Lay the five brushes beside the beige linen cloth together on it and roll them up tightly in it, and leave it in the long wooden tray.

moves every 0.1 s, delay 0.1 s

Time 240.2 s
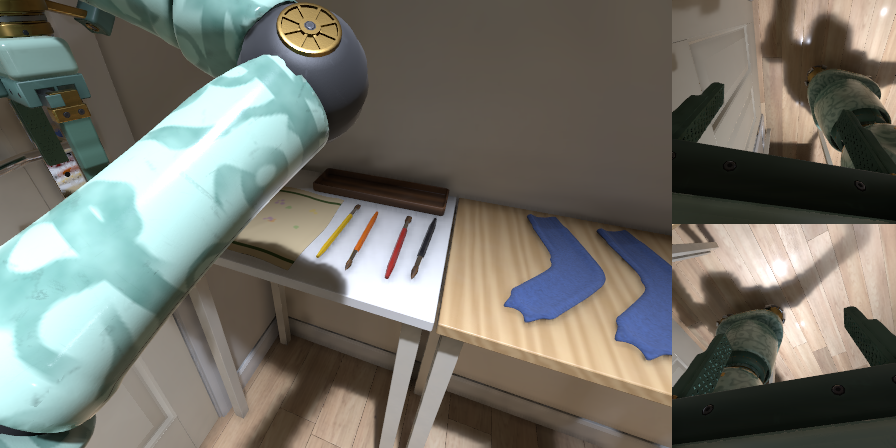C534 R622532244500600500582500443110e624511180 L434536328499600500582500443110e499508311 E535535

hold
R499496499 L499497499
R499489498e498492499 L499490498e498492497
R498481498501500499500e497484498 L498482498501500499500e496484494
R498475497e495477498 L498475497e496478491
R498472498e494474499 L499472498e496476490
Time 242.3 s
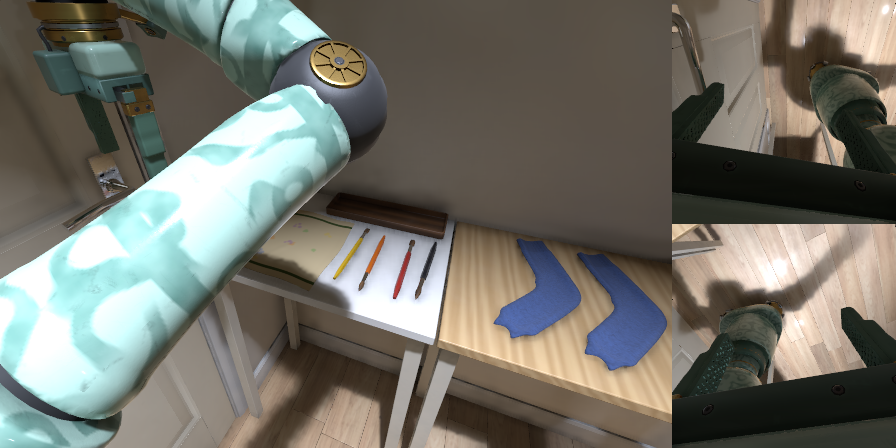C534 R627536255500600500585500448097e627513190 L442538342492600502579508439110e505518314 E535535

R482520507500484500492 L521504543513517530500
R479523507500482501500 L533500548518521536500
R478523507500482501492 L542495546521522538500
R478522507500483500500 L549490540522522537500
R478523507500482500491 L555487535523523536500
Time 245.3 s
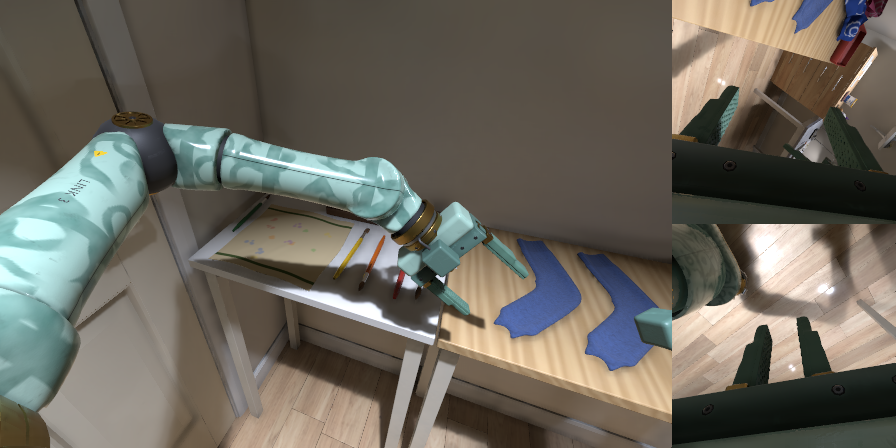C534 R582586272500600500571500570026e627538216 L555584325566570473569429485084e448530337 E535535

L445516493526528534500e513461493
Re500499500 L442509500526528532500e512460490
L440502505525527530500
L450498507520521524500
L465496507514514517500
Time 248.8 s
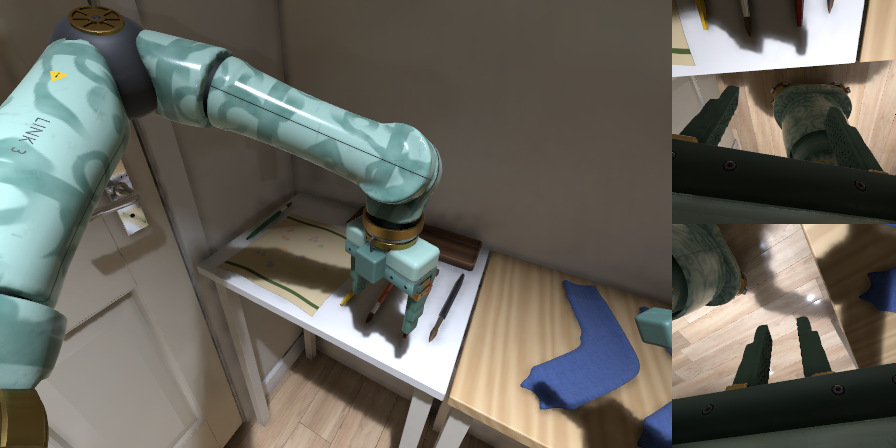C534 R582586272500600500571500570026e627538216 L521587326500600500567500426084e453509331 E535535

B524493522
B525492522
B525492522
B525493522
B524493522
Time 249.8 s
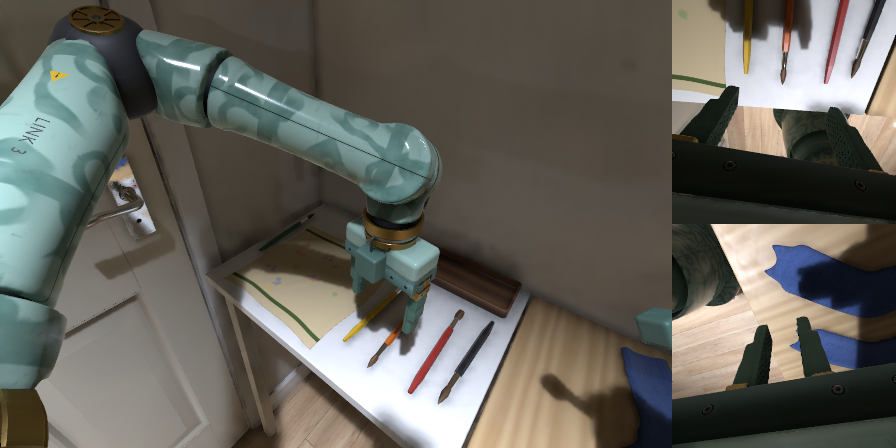C534 R582586272500600500571500570026e626538215 L521587326500600500567500426084e453509330 E535535

B519494516
B517495516
B515495515
B514496512
B513496511
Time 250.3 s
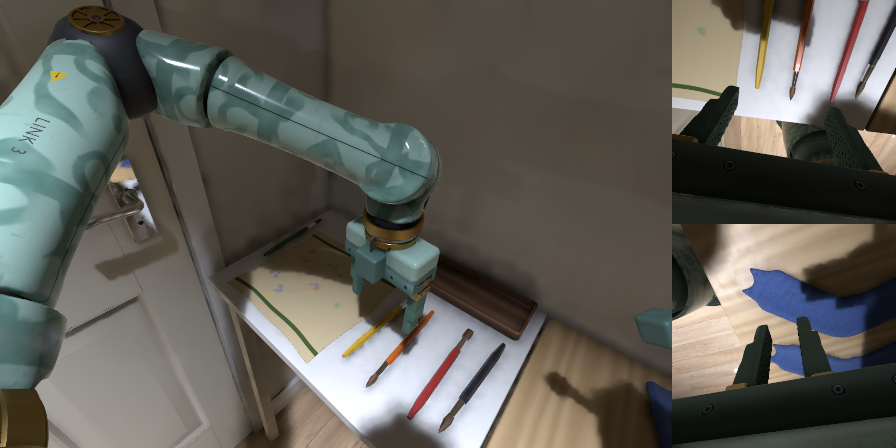C534 R582586272500600500572500570026e627538216 L521587326500600500567500426084e453509331 E535535

B511496510
B508497508
B506498506
B505499504
hold
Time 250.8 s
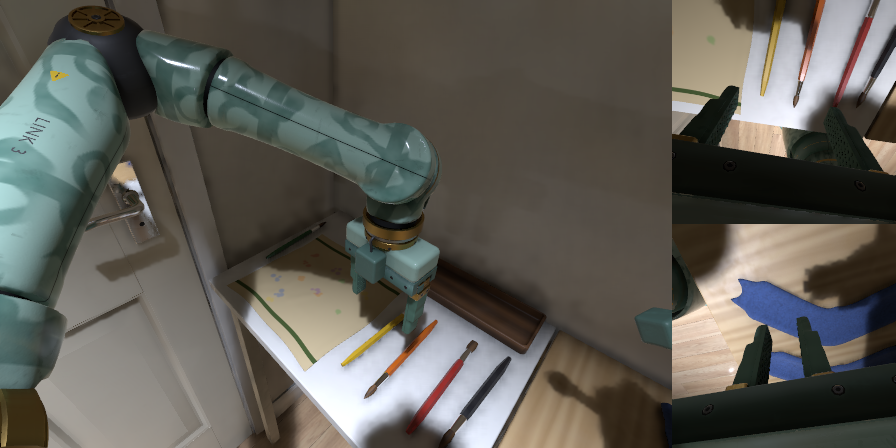C534 R582586272500600500572500570026e627538216 L521587326500600500567500426084e453509331 E535535

hold
hold
hold
hold
hold
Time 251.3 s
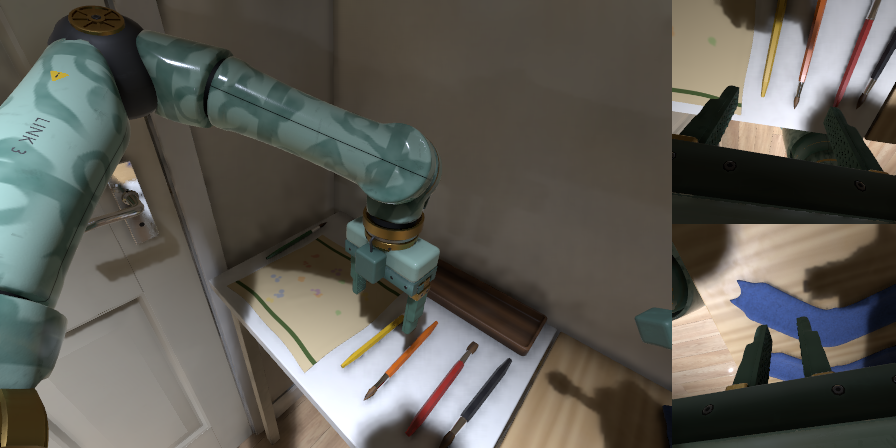C534 R582586272500600500571500570026e627538216 L521587326500600500567500426084e453509331 E535535

E490512
E470536
E448562
E438573
E449561
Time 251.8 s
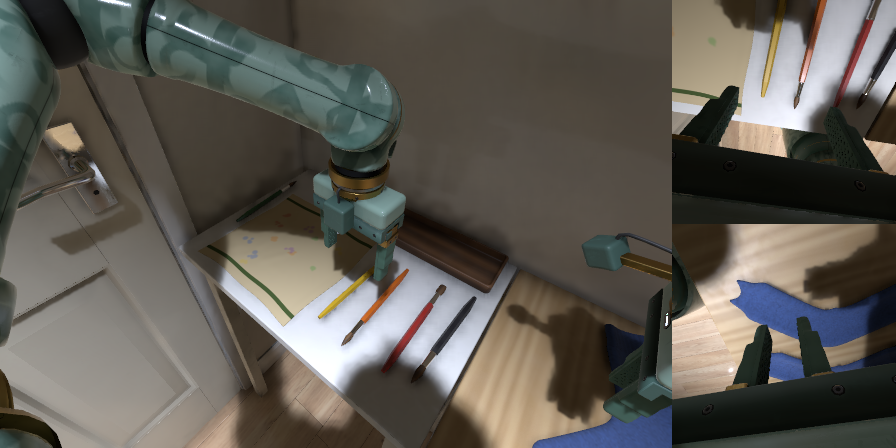C546 R573582287500600500559500581026e627533240 L504583330500600500579500438084e436505323 E525547

hold
hold
hold
hold
hold
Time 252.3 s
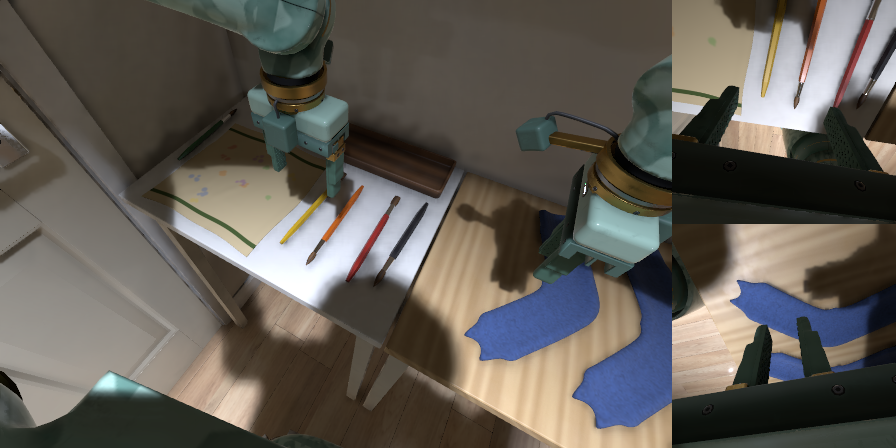C554 R567579296500600500550500587026e625531255 L494581331500600500585500447084e427502318 E519554

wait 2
L504507505500502500500
L509516510500505500497
L513530515500507500500
L515540517500507500500
L511537512
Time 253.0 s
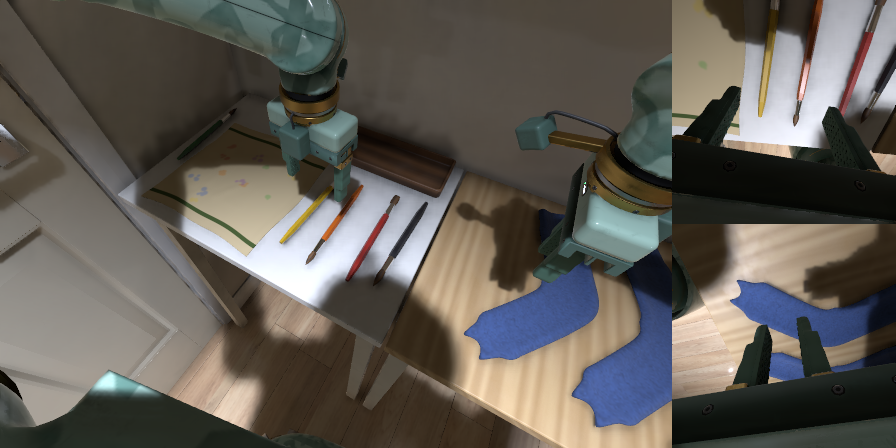C554 R567579296500600500550500587026e625531255 L499593337499600499580500440081e434511322 E519554

L506527506501502499500
L502513502
hold
hold
hold
L500509500
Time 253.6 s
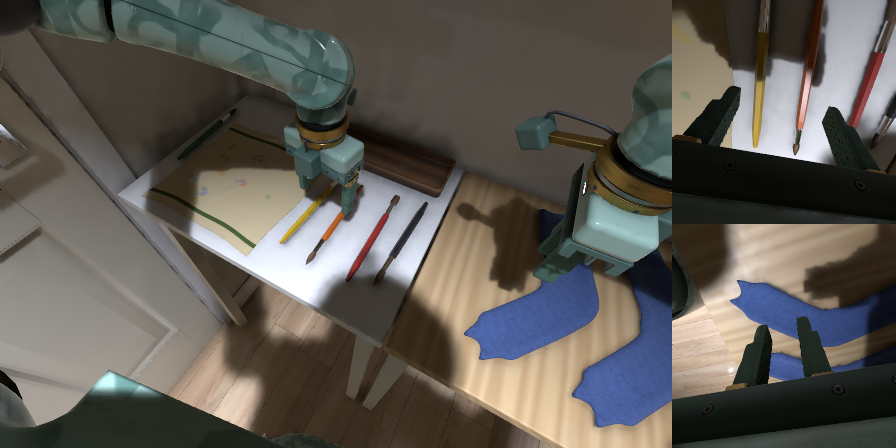C554 R567579296500600500550500587026e625531255 L500600339500600500579500438081e436516324 E519554

L500518500500500500497
L500523500
L500521500
L500517499
L500512499
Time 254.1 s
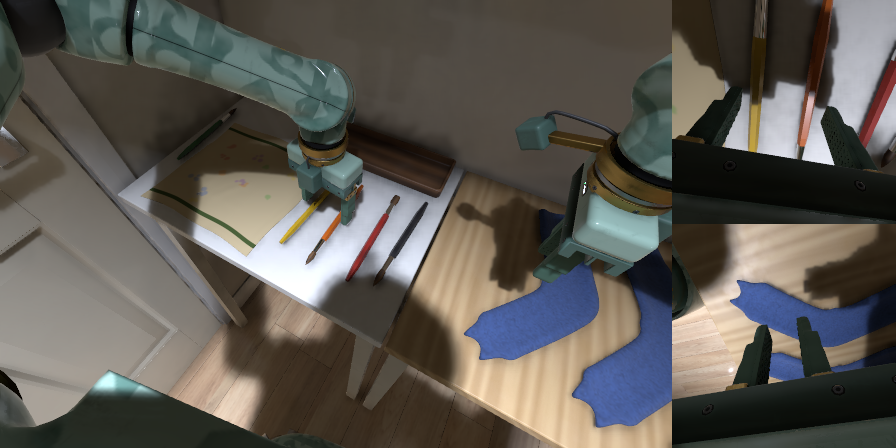C554 R567579296500600500550500587026e625531254 L500609339500600500579500438078e437521325 E519554

L499506499
L499502500
hold
hold
L499500500
L500499500500500499497
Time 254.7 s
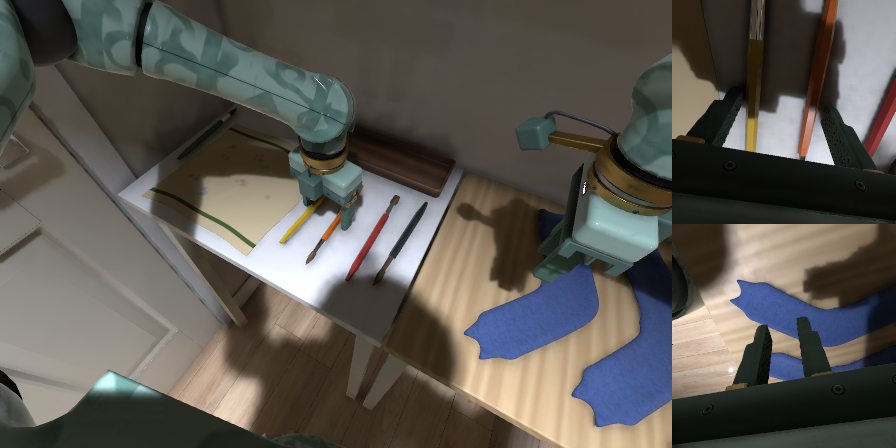C554 R567579296500600500550500587026e625531255 L500612339500600500579500438078e438523326 E519554

L500498500
L500498500500500500500
L500499499500500500497
hold
L499500500500500500497
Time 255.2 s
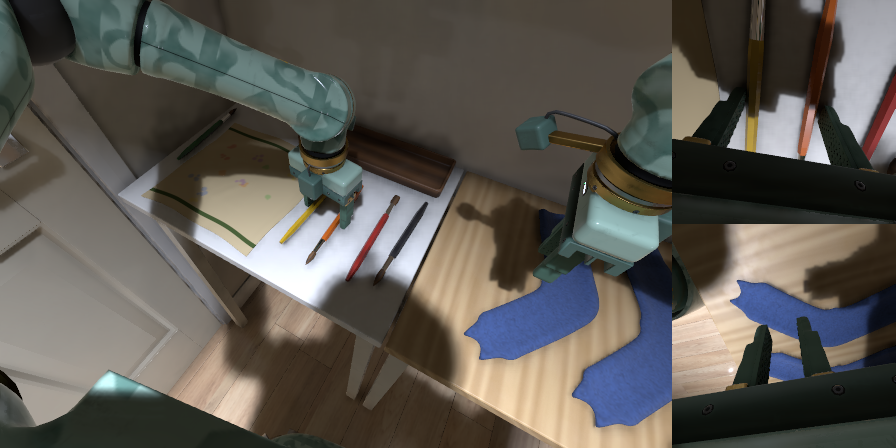C554 R567579296500600500550500587026e625531255 L500612339500600500579500438072e438523326 E519554

hold
L500499500500500500497
hold
L500499499500500500497
hold
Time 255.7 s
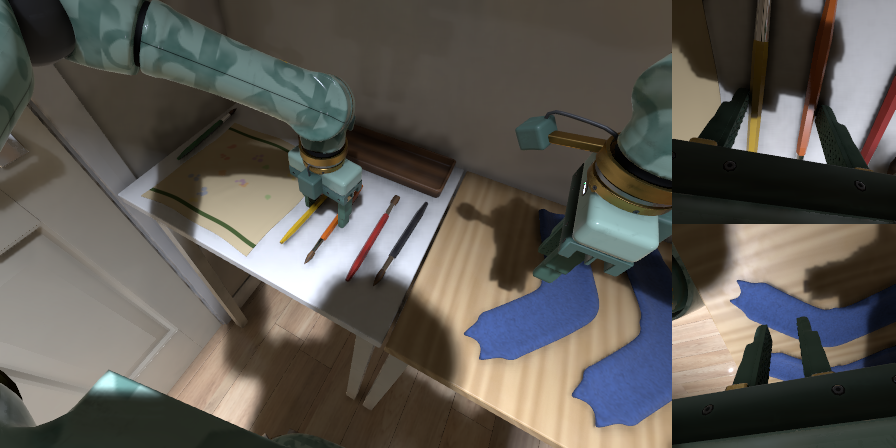C554 R567579296500600500550500587026e625531255 L500611339500600500579500438063e438523326 E519554

L500500499500500500497
hold
L500499500500500500497
hold
L500499500500500500497
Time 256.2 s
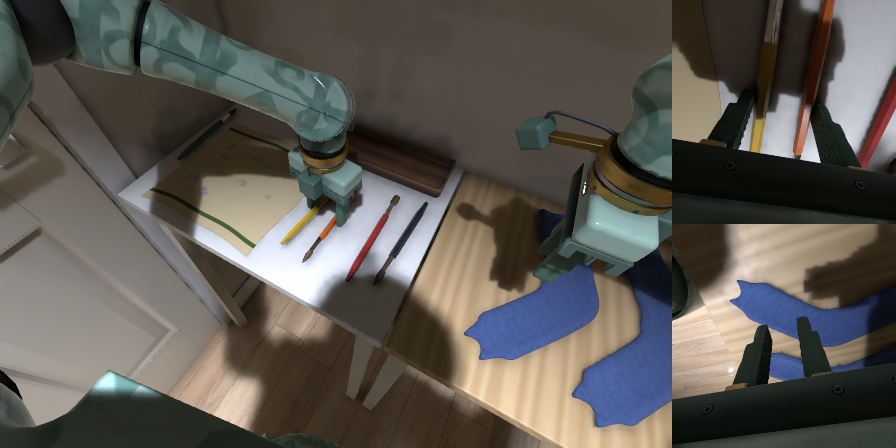C554 R567579296500600500550500587026e625531255 L500611339500600500579500438057e438523326 E519554

hold
L499500499500500500497
hold
L500500500500500500497
hold
